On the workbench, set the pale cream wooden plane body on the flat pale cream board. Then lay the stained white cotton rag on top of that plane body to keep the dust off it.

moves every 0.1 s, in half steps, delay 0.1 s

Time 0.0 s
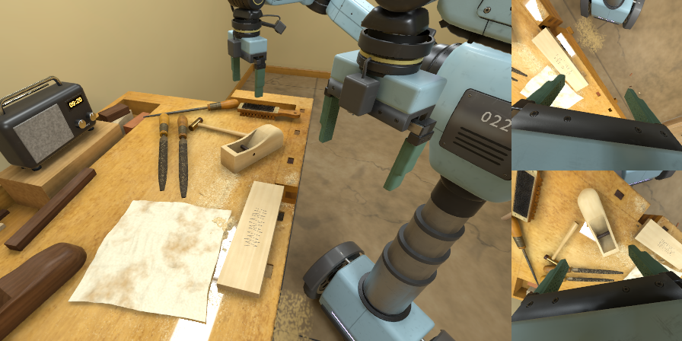C541 R496573428501600500552500415110e548524480 L537556328500600500553500415110e596515285

hold
R503514500500496500500 L507500493
R508536500500492500500 L517500481
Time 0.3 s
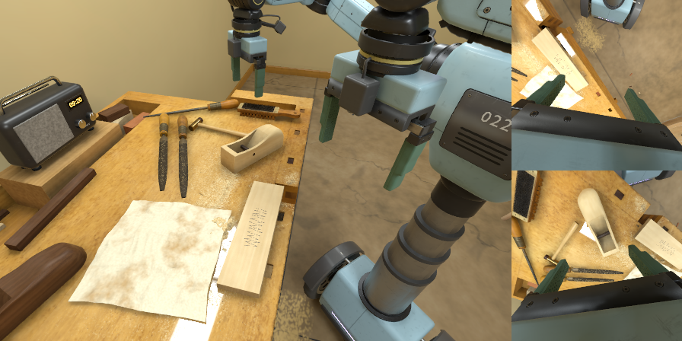C541 R496575428501600500553500415110e548524480 L537556327500600500553500415110e597515284

R514562500500488500500 L522500474
R517580500500484500500 L520500475
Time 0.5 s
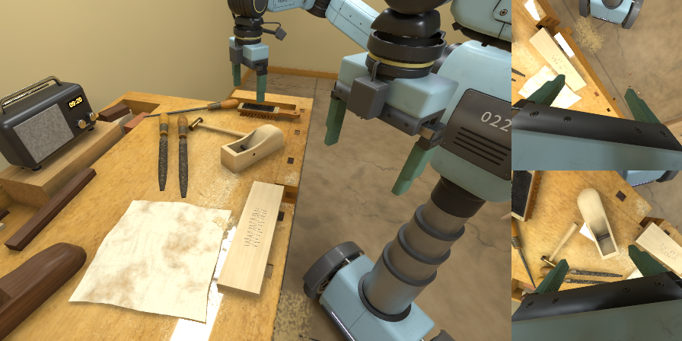C541 R497581428501600501557500418110e548529482 L540556324500600501553501415110e599515281

R518588502499482501500 L514500483
R518588502499482501500e502570520
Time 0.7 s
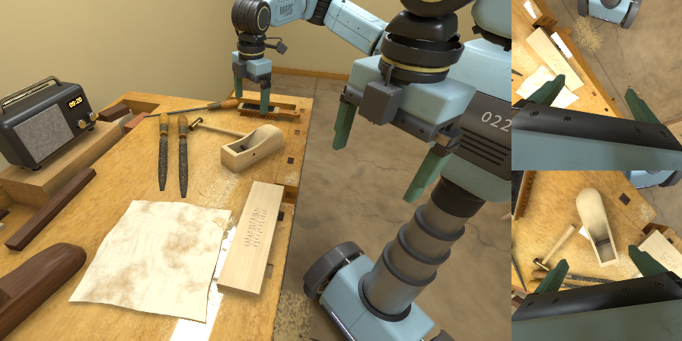C541 R499591428500600500562500422110e548536484 L541556322500600501553501415110e600515278

R517574500500484500500e503540511
R514556500500488500500e504510504
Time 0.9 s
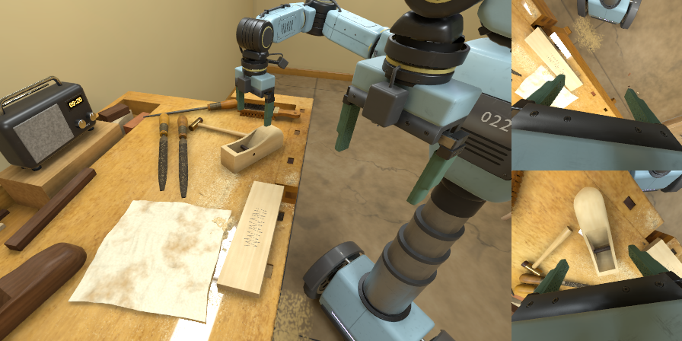C541 R501600428500600500567500426110e548541486 L542556322500600500553501415110e600515278

R508532500500492500500e504504504
R503512500e500502500
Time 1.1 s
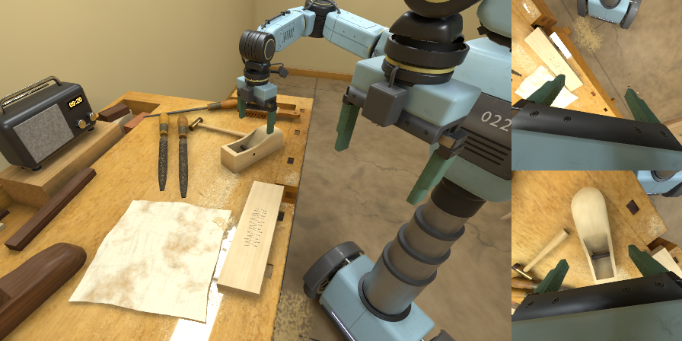C541 R502604428500600500570500428110e549542486 L542556322500600501553501415110e600515278

hold
hold
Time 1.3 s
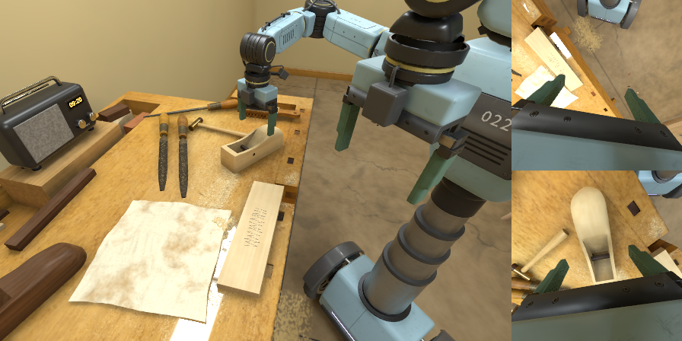C541 R502604428500600500570500428110e549542486 L542556322500600500553500415110e600515278

hold
hold
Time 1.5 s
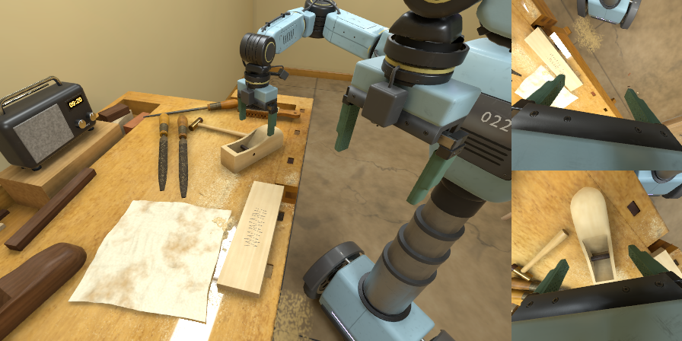C541 R502604428500600500570500428110e549542486 L542556322500600501553501415110e600515278

R500526500500500500494
R500552500500500500487
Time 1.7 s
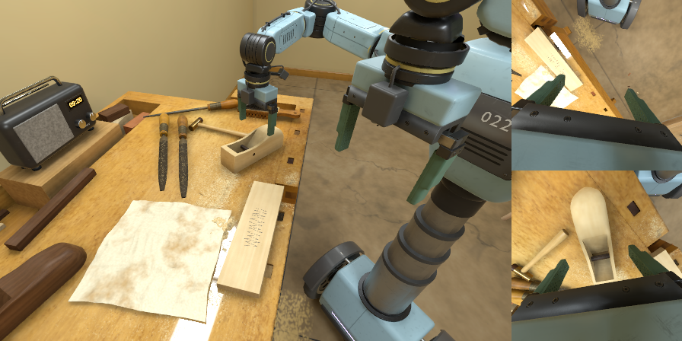C541 R502606428500600500570500428104e549543486 L542556322500600500553501415110e600515278

R500566500e494552500
R499568499500502500495e497574503 Le501500499
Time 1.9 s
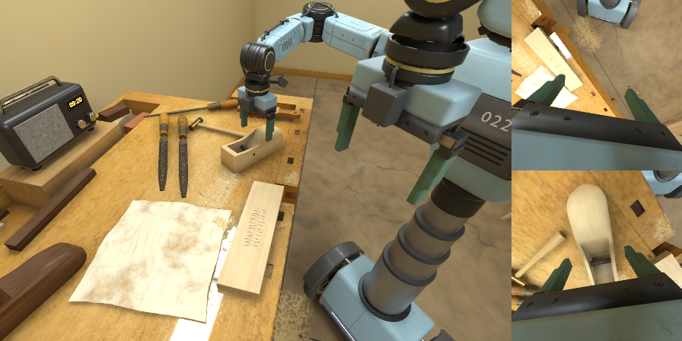C541 R502613428500600500570500429097e548548486 L541556322500600501553501415110e600516279

R500562497e500572500 Le500496497
R499550499e500552497
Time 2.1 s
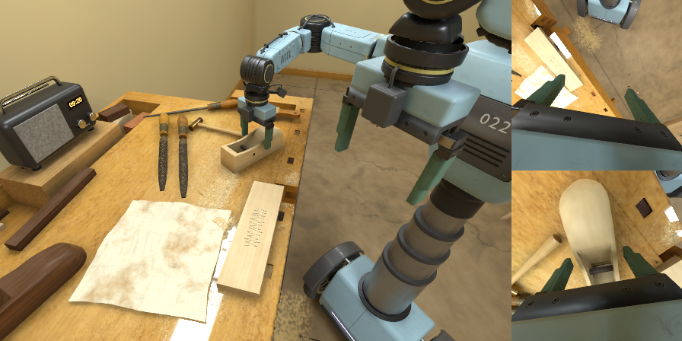C541 R502620428501600500569500428092e548556486 L541556322500600500553501415110e600515278

R499530499e500530497
R500510500e501504501
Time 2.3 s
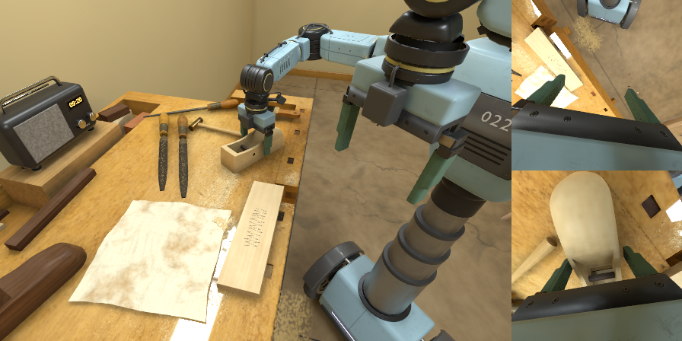C541 R502624428501600500569500428092e548560486 L541556322500600500553500415110e600515278

Re500498500
R500498500499500501460
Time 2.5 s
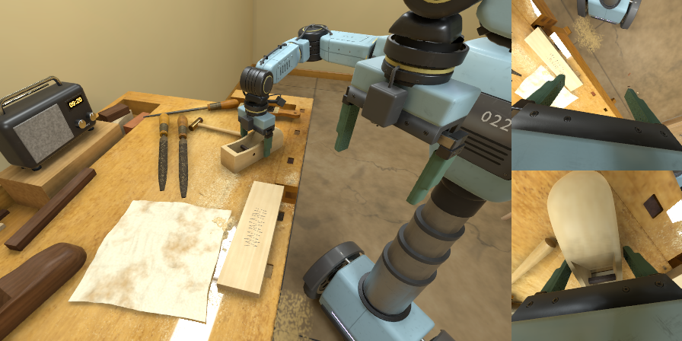C541 R502624428500600500569500428092e548560486 L542556322500600500553500415110e600515278

R500500500500500500460
R500500500500500500460
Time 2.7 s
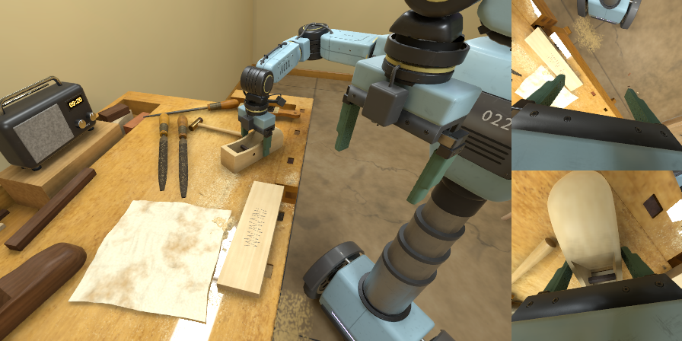C541 R502624428500600500569500428071e548559486 L542556322500600500553501415110e600515278

R500500500500500500460
R500500500500500500490
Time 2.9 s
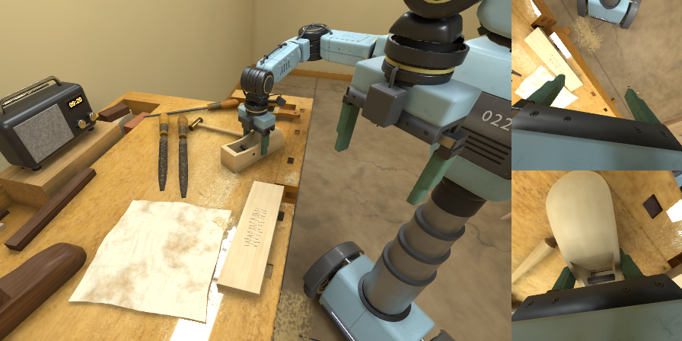C541 R502624428500600500569500428066e548559486 L541556322500600500553500415110e600515278

R500500500500500500490
R500500500500500500490
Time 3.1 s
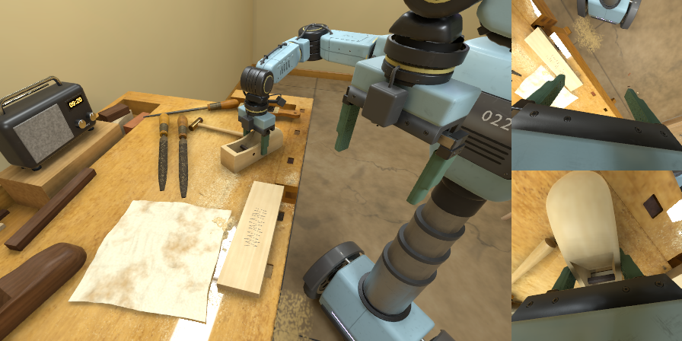C541 R502624428500600500569500428066e548559486 L542556322500600500553501415110e600515278

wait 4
R500476494500498500500
R500450486500496500500
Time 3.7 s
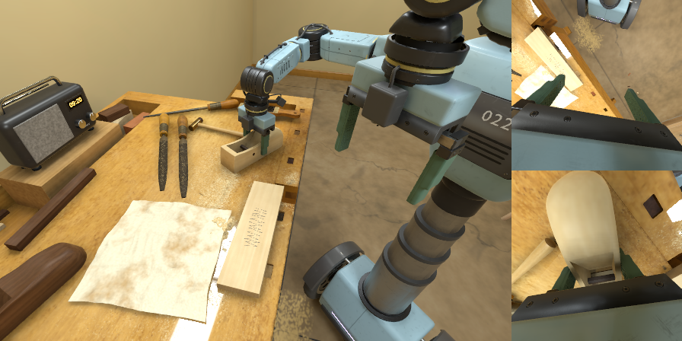C541 R502624428500600500569500428066e548559486 L541556322500600500553500415110e600515278

R499432467500490500500
R500428445500484500500
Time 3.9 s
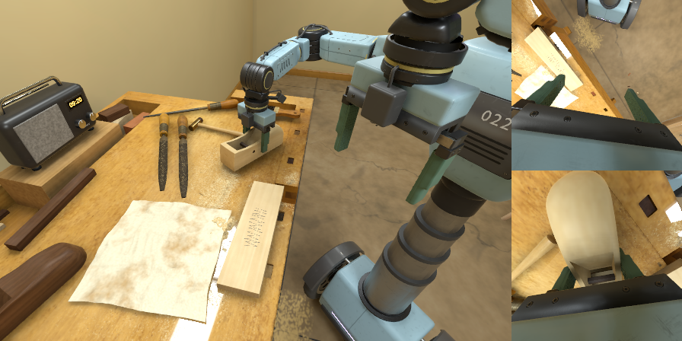C541 R502618426500600500571500430066e547564484 L541556322500600500553500415110e600515278

R499446424500482500500
R497468408499480501500e441552424
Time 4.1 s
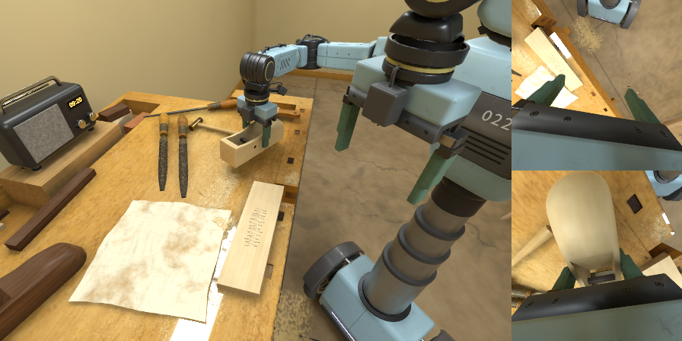C541 R502610419501600500576500435066e541574477 L541556322500600500553500415110e600515278

R499484401499480501500e442520428
R500490400499480501500e445504425
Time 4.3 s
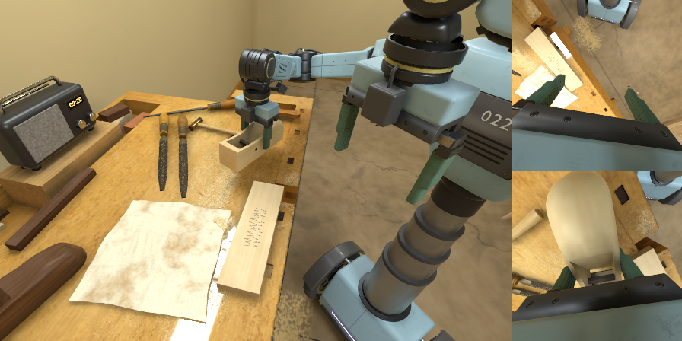C541 R502608408500600500581500441066e535577468 L541557322500600500553500415110e600515278

R499494398500480500500e448494425
R499498398500480500500e452486427
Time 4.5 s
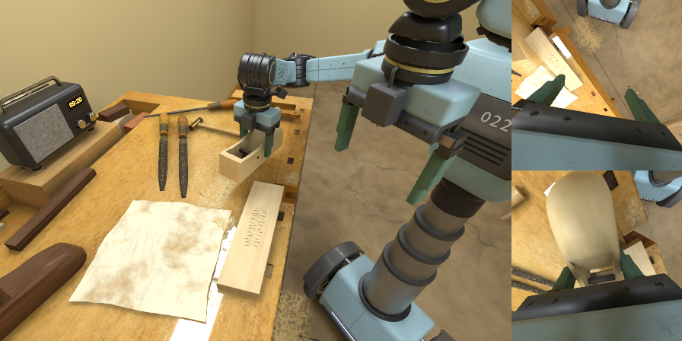C541 R502608397500600500585500447066e529576460 L541556322500600500553500415110e600515278

R499498398499480501500e456480426
R500496400497480500500e460474424
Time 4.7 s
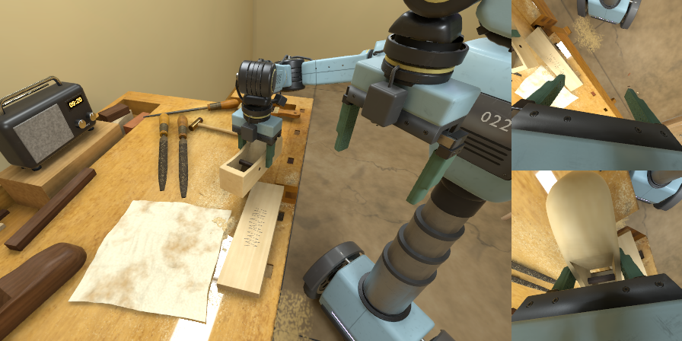C541 R502608386500600501589500454066e524574451 L541556322500600500553500415110e600515278

R500500400497480500500e465470420
R499506401499480501500e472476419
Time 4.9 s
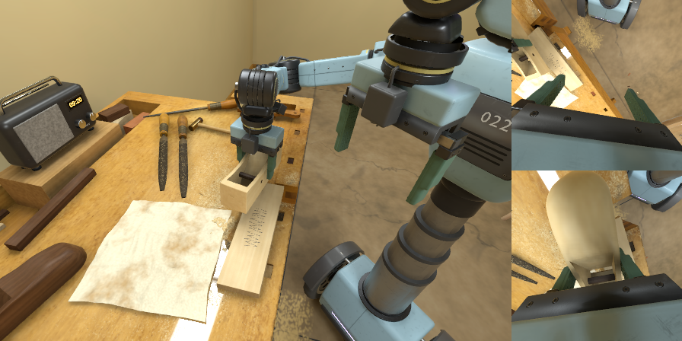C541 R502608375501600500592500461066e520571442 L541556322500600500553500415110e600515278

R500514405500482500500e480492419
R500518414500484500500
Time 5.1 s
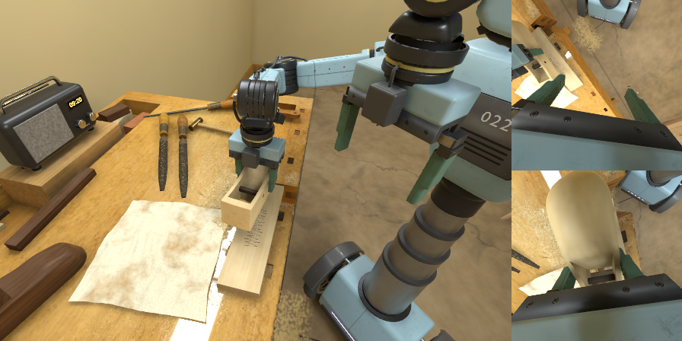C541 R502610364500600501595500468066e518570433 L541556322500600500553500415110e600515278

R501516432499486501500
R501510452497490500500
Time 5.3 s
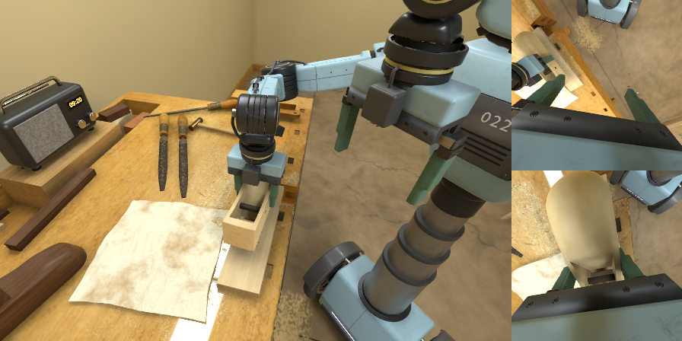C541 R502612355500600501596500474066e518571426 L541556322500600500553500415110e600515278

R500504477
R500500494
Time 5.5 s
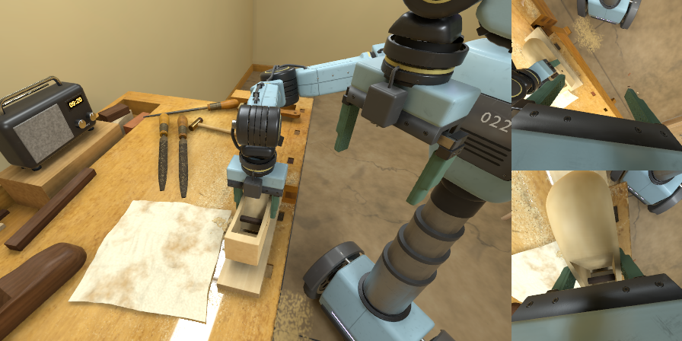C541 R503613351500600500597500477066e518572423 L541556322500600500553500415110e600515278

R500498500500500500500
hold
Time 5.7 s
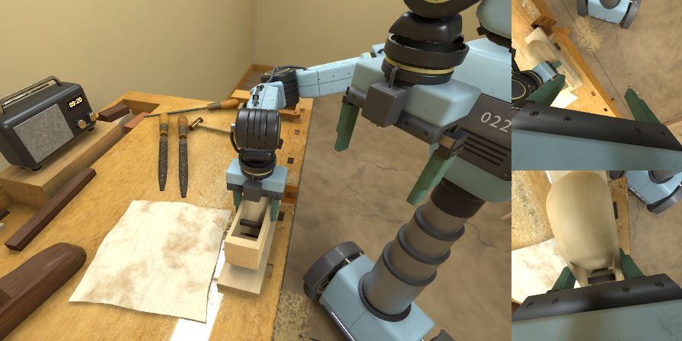C541 R502614351500600500597500477066e518572423 L541556322500600500553500415110e600515278

R500498500
R500508500
R499520499500498500500
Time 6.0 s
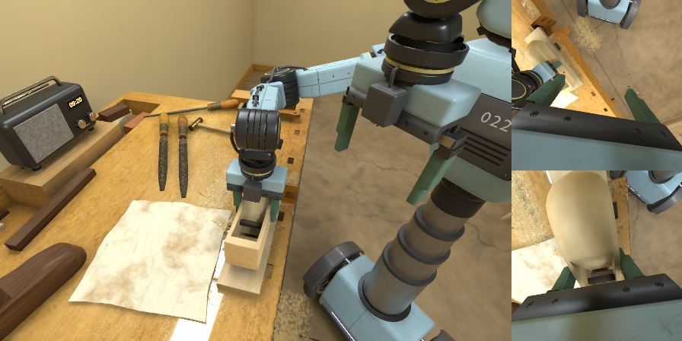C541 R502614351500600500597500477066e518572423 L541556322500600500553501415110e600515278

R499522499
R500514500
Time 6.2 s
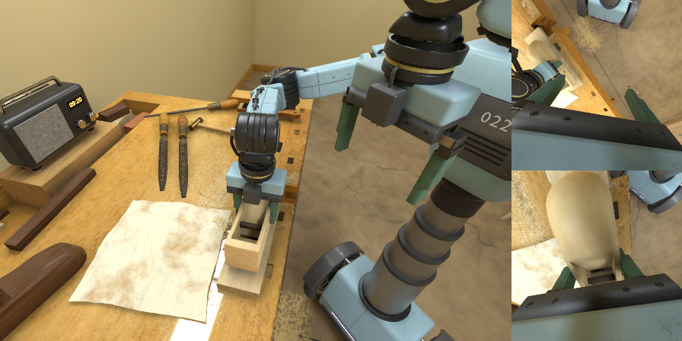C541 R502617351500600500597500478066e518573423 L541556322500600500553500415110e600515278

R503510500
R501506499
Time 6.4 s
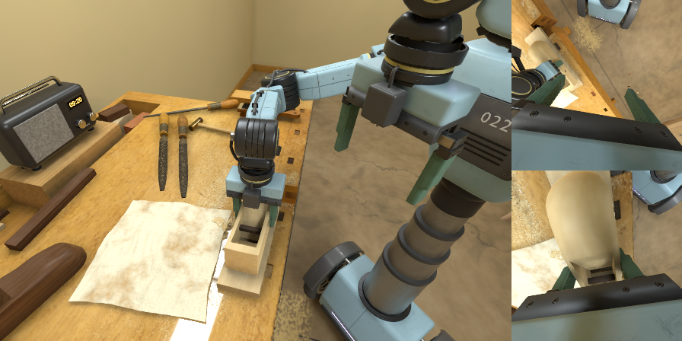C541 R502619351500600500597500478066e518574423 L541556322500600501553501415110e600515278

R500502500
R500504500500500500526
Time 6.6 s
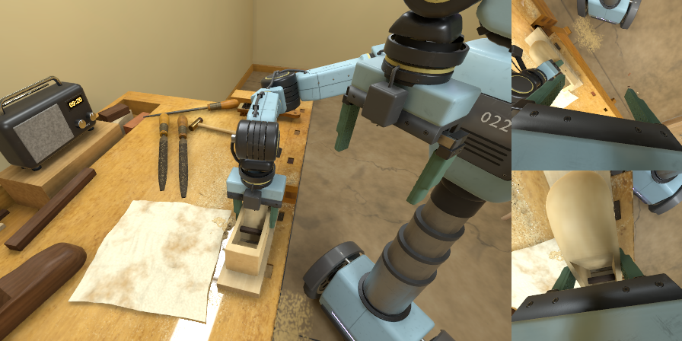C541 R502619350500600500597500478066e518574423 L542556322500600500553501415110e600515278

hold
hold
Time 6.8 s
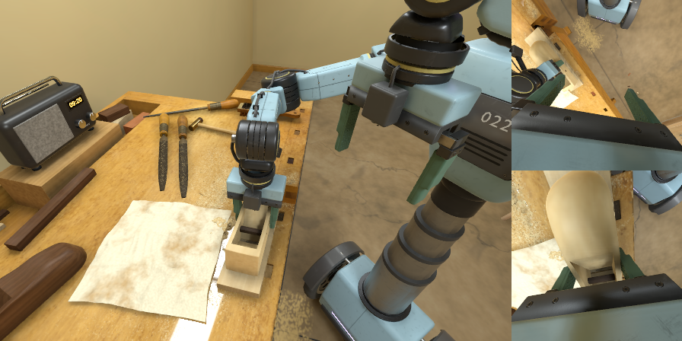C541 R502620350500600500597500477081e518574423 L541556322500600500553501415110e600515278

hold
hold
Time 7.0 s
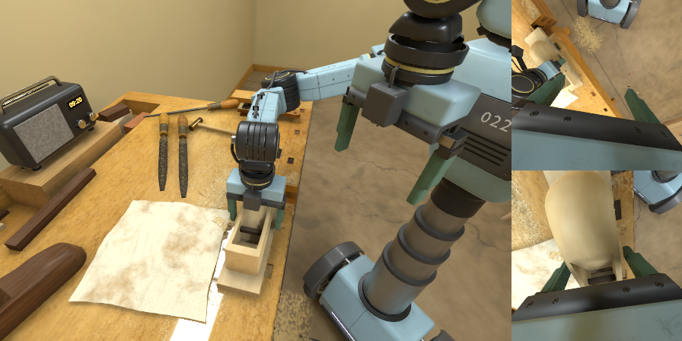C541 R502620350500600500597500477092e518574423 L542556322500600500553501415110e600515278

hold
R500474500
R499446501500500500505
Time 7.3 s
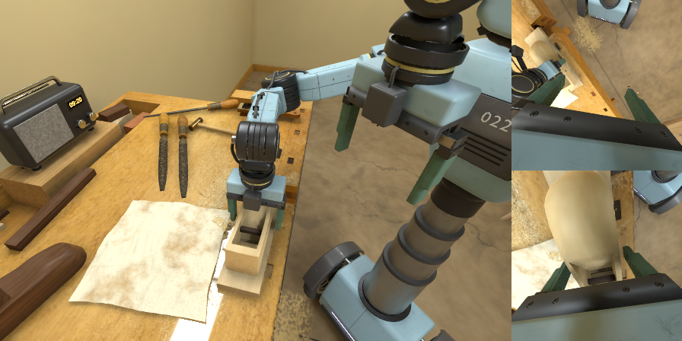C541 R502619351500600500597500477092e518574423 L541556322500600500553501415110e600515278

R496420501e490456496
R487412504500504500481e489438500
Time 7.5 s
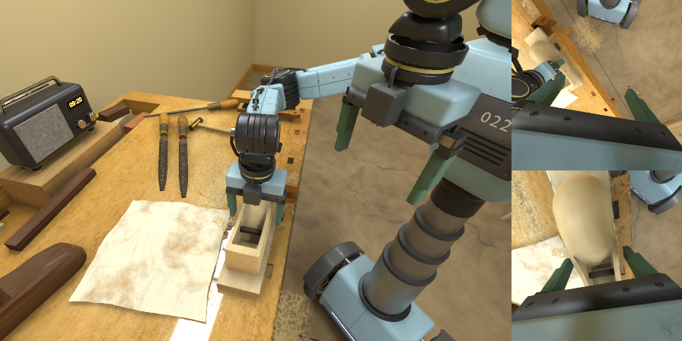C541 R502612351500600500597500477092e517569422 L542556322500600500553501415110e600515278

R456440512500528500500e492450500
R425480520501552499460e497478497
